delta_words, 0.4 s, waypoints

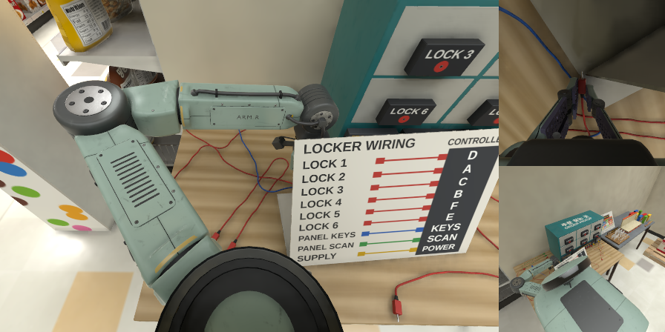R 143 525 334, 8 100 -4, -48 0 -88, 12. Base. Head 0 53. Camera 562, 0 80 60, 100 0 0

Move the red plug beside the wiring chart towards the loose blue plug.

R left 8 up 33 away 64 tipaway 1 ccw 26 tipleft 5 close 12
